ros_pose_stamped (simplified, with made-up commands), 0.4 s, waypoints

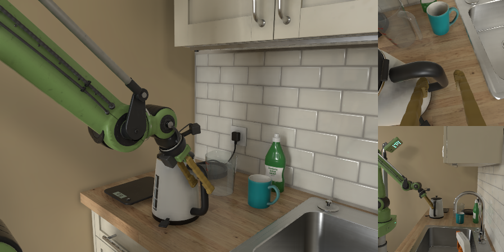R 584 -4 141, 61 0 -79, 0 -100 0, 49. Camera -2 -562 470, 68 71 -19, 72 -70 0
pose: {position: {x: 0.5843, y: -0.0043, z: 0.1407}, orientation: {x: -0.947, y: 0.000, z: -0.321, w: 0.001}}
gripper: {position: 0.0492}

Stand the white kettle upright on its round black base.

pose: {position: {x: 0.6212, y: -0.0048, z: 0.0910}, orientation: {x: -0.948, y: 0.000, z: -0.318, w: 0.001}}
